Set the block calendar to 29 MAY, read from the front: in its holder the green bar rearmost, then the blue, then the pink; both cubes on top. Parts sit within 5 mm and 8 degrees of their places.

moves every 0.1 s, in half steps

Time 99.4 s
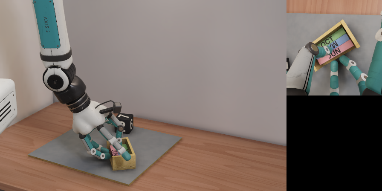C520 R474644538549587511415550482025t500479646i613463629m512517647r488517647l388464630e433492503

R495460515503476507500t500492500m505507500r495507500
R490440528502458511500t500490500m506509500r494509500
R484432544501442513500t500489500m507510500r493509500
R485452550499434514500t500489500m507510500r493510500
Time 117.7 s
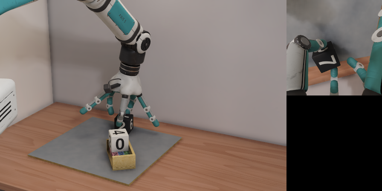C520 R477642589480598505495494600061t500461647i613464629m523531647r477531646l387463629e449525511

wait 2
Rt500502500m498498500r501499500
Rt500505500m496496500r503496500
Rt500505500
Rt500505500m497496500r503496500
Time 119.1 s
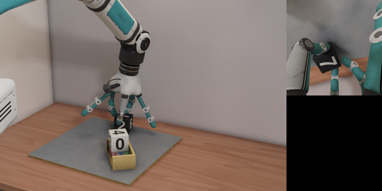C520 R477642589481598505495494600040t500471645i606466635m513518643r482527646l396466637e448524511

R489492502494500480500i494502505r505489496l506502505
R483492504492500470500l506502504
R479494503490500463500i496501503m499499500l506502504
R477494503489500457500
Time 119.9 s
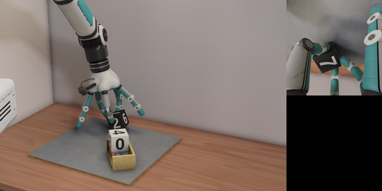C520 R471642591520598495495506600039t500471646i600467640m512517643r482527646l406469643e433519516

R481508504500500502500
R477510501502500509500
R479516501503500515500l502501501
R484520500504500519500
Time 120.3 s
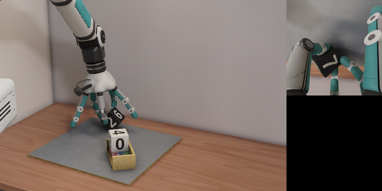C520 R466644592514599496495505600039t500471646i600467640m512517644r482527646l409470645e432520517

R488522499504500519500
R494518499504500517500
R496512499505500515500
R496506499504500511500
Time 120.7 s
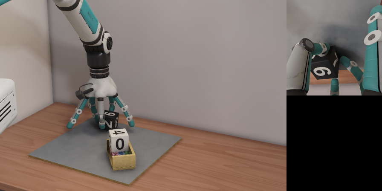C520 R464648592502600499495501600039t500471646i600467640m512517644r482527646l410471645e435523516

R498502498503500507500
hold
hold
hold
R500500498t500504499r502493498
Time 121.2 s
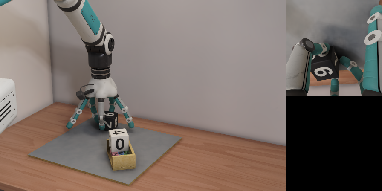C520 R464648592501600500494500600039t500471646i600467640m512517644r482527647l410471645e436523516

R500502498t500499500r500499500
Rm500501500r500501500
Rm501501500r500501500
Rt500500499m501502500r499501500
Rt500499500m502502500
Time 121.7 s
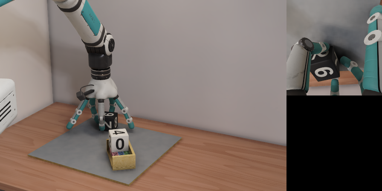C520 R464648592501600500494500600042t500469646i600467640m513518644r481529647l410471645e436523516

Rt500495500i501500499m504505501r496504500l499500499
Rt500491500i506498495m508511502r494506499l488496493
Rt500493500i505498496m508511502r495504499l487496492
R498496498502500502500i512496490m507509502r498501500l487496492
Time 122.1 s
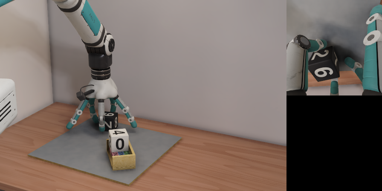C520 R464648592500600500494500600060t500461646i601467639m520528645r476533646l400467639e436523516

R500490498503500507500r500499500l488496491
R504484499504500511500i508498493m502503501l490497492
R507476497504500519500i504499496l492498494
R507472497505498526500i504499496l496499496
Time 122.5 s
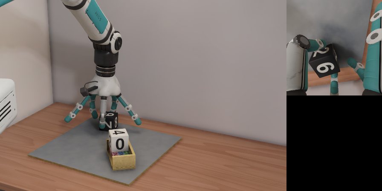C520 R465645592490599502495497600063t500461646i606466636m523531647r477533646l389464631e439522515

R507474497505498522500l498499498
R504482499505500515500
R502490498504500509500
R500496498
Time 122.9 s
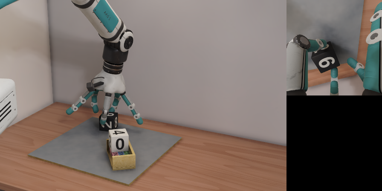C520 R465642593480598506494493600063t500461646i605466636m523532647r477533646l387463629e443522513

R500498498500500500500
hold
R498498498
Ri507498493m499499500r501499500
Rt500504500m497496500r503496500
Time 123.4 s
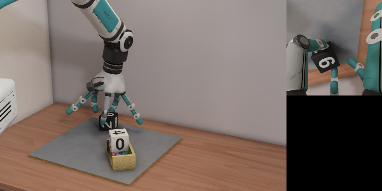C520 R465642593480598505494494600063t500461646i606466635m523532647r477532646l387463629e443522513

Rt500508500m495493500r505493500
Rt500510500m497496500r506492500
Rt500504500m497496500r503496500
Rt500499500m498496500r501499500
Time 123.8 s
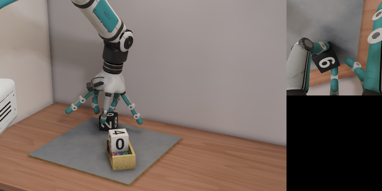C520 R465642593480598505494494600048t500468647i608465633m519526647r481527647l387463629e443522513

Rt500503499i504498496m498497499r501497499l501500501
Rt500508497i501499499m497495497r503494497l505502504
R500498498500500498500t500511495i498501502m495494496r505492496l506502505
R496496499498498491500t500509496i495502504r505491496l506502505
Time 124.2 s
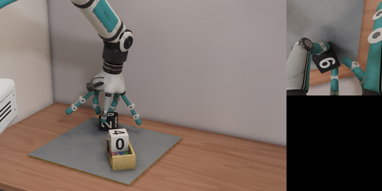C520 R465642592480598505494494600043t500470645i607465634m515521644r482527646l391465632e442522513

R490492500494498480500t500509497i494502504m497496499r505490496l506502505
R484490500492498470500i495502504m499498500r505489496l506502505
R479492501492500461500i494502504l506502504
R477496503489500457500i494502504r505488496l506502504
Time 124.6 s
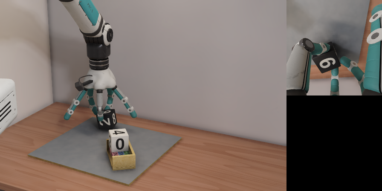C520 R462641593504600499493501600039t500471646i600468640m513517643r482527646l399467638e435517515

R476500505489500459500i497501502m499499500l506502504
R481504504494500474500i497501502l507502504
R485508503498500489500i497501502l507502504
R485508503i498501501l507502504
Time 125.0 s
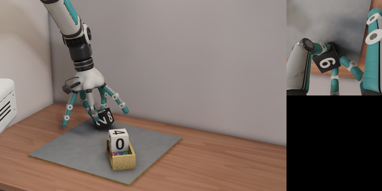C520 R459642594521598495493507600038t500471646i596469642m512517643r482527647l406469643e427519518

R481508502
R479512501502500509500
R479516501503500515500i498500501l502501501
R485518501504500519500
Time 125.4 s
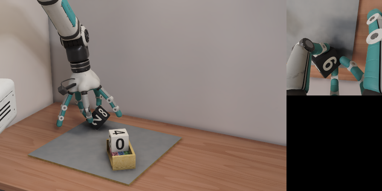C520 R454644595515599497493504600038t500471646i595469643m512516643r482527647l410471645e426520518

R487520501504500519500
R492516500504500519500
R494512499505500515500
R498506498504500511500
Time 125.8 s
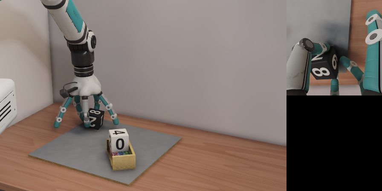C520 R452647596503600500493501600038t500471646i594469643m512516643r482527647l411471645e429522518

R498502498502500509500
hold
hold
R500500498t500507498r504490497
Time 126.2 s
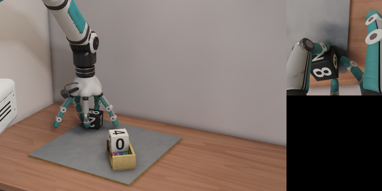C520 R452648596500600500493500600038t500471646i594469643m512516643r482527647l411471645e430522518

R500502498t500502499r501497499
Rt500499500r500501500
Rm501501500
Rt500499500r499500500
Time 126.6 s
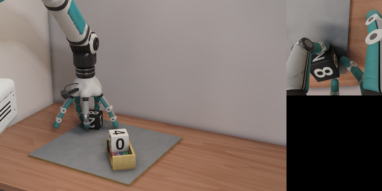C520 R452648596500600500493500600041t500469646i594469643m512517643r482529647l411471645e430523518

Rm501502500r499500500
Rt500497499m502503500r498502499
Rt500493500i506498496m506509502r495505500l492497496
Rt500492501i511496492m509512503r495505500l487496492
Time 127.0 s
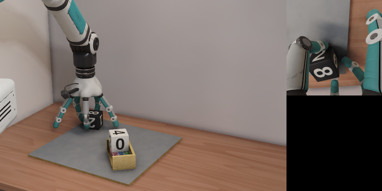C520 R452648596500600500493500600047t500466646i594469643m514520644r480530646l409471645e430523518

R500494498500496500500t500495501i512496492m508511503r497503500l484495489
R500476498500486500500i512496491r499500500l485495489
R503454497500474500500t500499500i509497493m503504501
R507430497500454500500i506498495l493498495
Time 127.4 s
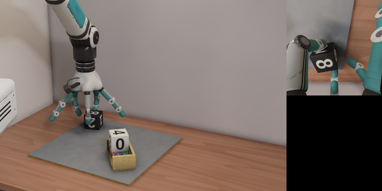C520 R452643596500600500483500598062t500461647i609464633m522531646r477533647l392465633e430519517

R509424496500438500500l496499497
R509442496500430500500i502500498
R509470496500428500500l499500499
R509488498500428500500
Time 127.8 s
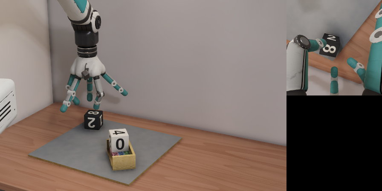C520 R454632595500600500433500574063t500460647i611464631m523532647r477532647l388464630e430511514

R509496498500428500500i503499497
R507498497500428500500l498499498
R507500495500434500500
R507510497500450500500
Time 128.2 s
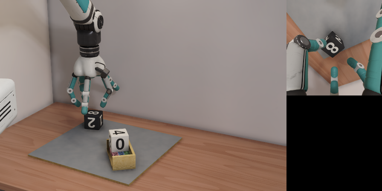C520 R456632595500600500405500532063t500460647i612464630m523532647r477532647l387464629e431511514

R505518497500466500500l499500499
R502514498500484500500
hold
R500498498
hold
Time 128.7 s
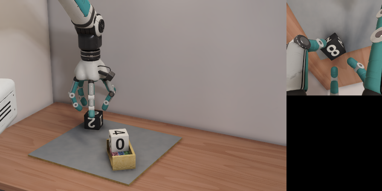C520 R456635595500600500402500522063t500460647i612464630m523532647r477532647l387464629e431513515

R498500498
R500512498500498500500
R501524496
R501530496
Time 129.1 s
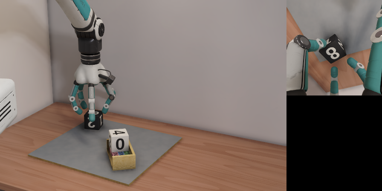C520 R456637595500600500402500521063t500460647i612464630m523532647r477532647l387464629e432515515

R500530498
R500522498
R500514498
R500506498
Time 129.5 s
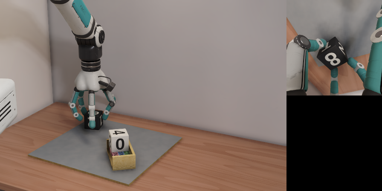C520 R456643595500600500402500521063t500460647i612464630m523532647r477532647l387464629e432519516

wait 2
Rt500501500i501500499
Rt500504500m498497500r502497500
Rt500508500m496494500r504494500
Rt500510500m494491500r506491500
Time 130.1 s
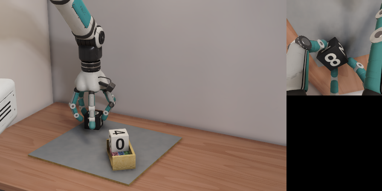C520 R456643595500600500402500521059t500463647i611464631m522531647r478531647l387464629e432519516

Rt500501500i502499498m499499500r501498500
Rt500504498i501499499m498497498r502497498l502500502
Rt500508496i498500502m496494497r504495497l506501505
Rt500512495i494502505m495492496r505493496
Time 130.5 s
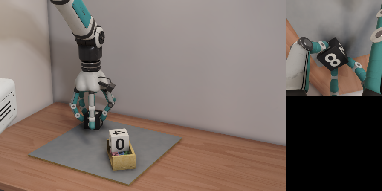C520 R456643595500600500402500521051t500467646i611464631m519527646r481527646l389464631e432519516

Ri493503506r504493497l506502505
R503488488500498500500i494502505m495492497r504492497l506502505
R510476472500494500500i494502505l506502505
R522458446500490500500i494502504l506502505
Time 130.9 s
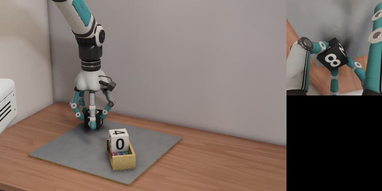C520 R457641592500600500402500519049t500468646i604466637m519527646r481527646l396466637e432516515

R533440417500486500500t500511496m496492497l506502504
R537426400500482500500
R540424394500480500500i496501503l502501501
R540426394500480500500i494502503l503501502
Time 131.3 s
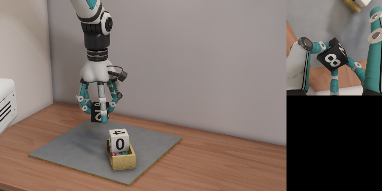C520 R465627573500600501400500507049t500468646i599468640m519527646r481527646l402468641e436494504

R540428394498480500500i496501502l504502502
R540442394498480500500i499500500
R540462394498480502500i498501501
R540490396498480502500i496501502l504501502
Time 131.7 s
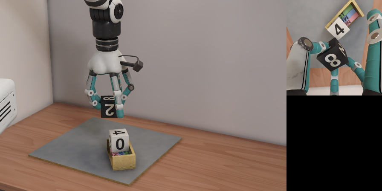C520 R472616553500600501400500494049t500468646i595469643m519527646r481527646l406470643e438479489

R539516398498482500500
R533542415498484500500m497491497r503492498l504501502
R524560440500488500500
R512558466
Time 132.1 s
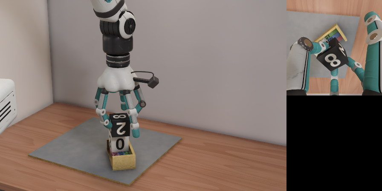C520 R480621534500600500402500481049t500468646i591470645m519526646r481527646l409471645e444479484

R503540484i498501500
R501520496
R498506498
R498500498
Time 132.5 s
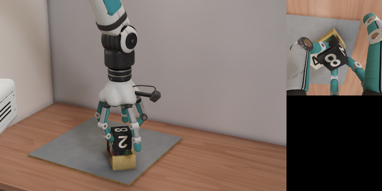C520 R481629531500600500402500480049t500468646i589471645m519526646r481527646l410471645e446482486

hold
hold
R499506504
R500520508
R500526508
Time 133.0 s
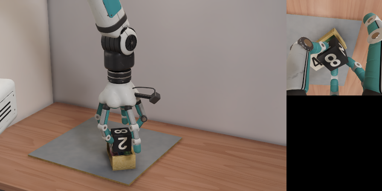C520 R481631531500600500402500480049t500468646i589471645m519526646r481527646l410471645e447483487

R500524502502500500500
R498518500
R498514498
R500510498
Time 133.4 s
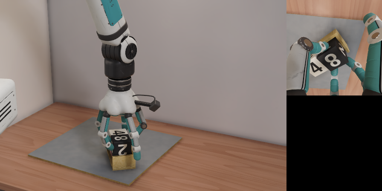C520 R481636532499600501402500480049t500468646i589471645m519526646r481527646l410471645e449487489

R500506498
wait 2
Rm497492497r502492497l501500500
Rt500505498m499496499r501496499
R498500500t500499500m500500501r501500500l499500500
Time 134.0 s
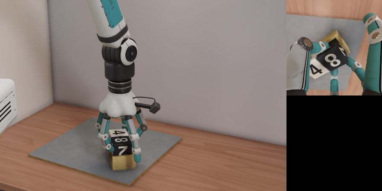C520 R481637532500600501402500480049t500467646i589471645m519526646r481527646l411471645e449487490

Rm500501500r500501500l499500500
Rm501501500r499501500
R500500498t500499500
Ri503499499m502501500r498501500l497499499
Rt500496500m502503500r497503500
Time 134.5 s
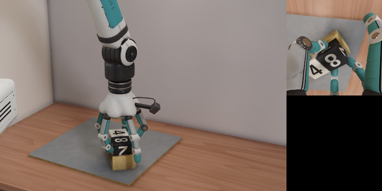C520 R481638532500600501402500480054t500465646i590471644m521528647r480529647l408470644e449488490

Rt500497500m502502500l498499499
R498498498i508497496m501502500l493498496
R498494498i514495491m501501500l487496491
R498482498i515495490l486495490
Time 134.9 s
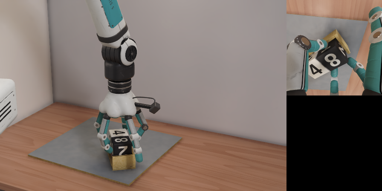C520 R481637532499600501402500480060t500462647i600467639m522530647r478531647l399467639e449487490

R498464498i512496491l487496490
R499440496i508498494l491497493
R494424490i506498495
R486418478l497499497
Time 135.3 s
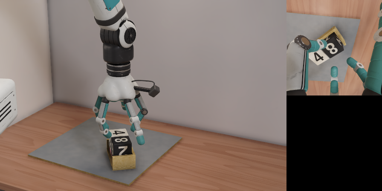C520 R480624531500600501402500480060t500462647i611464631m522531647r478531647l389464631e445480485

R477420466
R469432454
R466450449i501500499
R473470457l497499497
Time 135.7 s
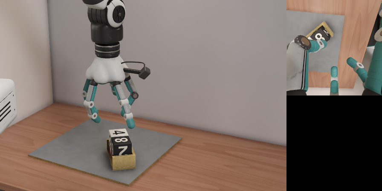C520 R474612523500600501402500480060t500462647i612463630m522531647r478531647l389464631e437468473

R480484469
R489492483
hold
hold
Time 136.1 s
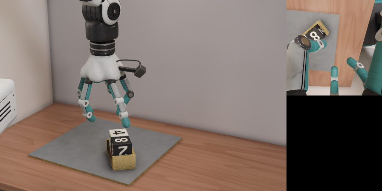C520 R472610519500600501402500480060t500462647i613464629m522531647r478531647l388464630e434465470

hold
hold
hold
hold
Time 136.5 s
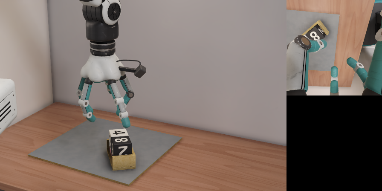C520 R472610519500600501402500480060t500462647i613464629m522531647r478531647l388464630e434466470

hold
hold
hold
hold
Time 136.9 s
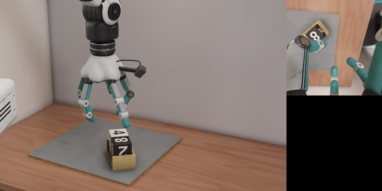C520 R472610519500600501402500480060t500462647i613464629m522531647r478531647l388464630e434466470

done
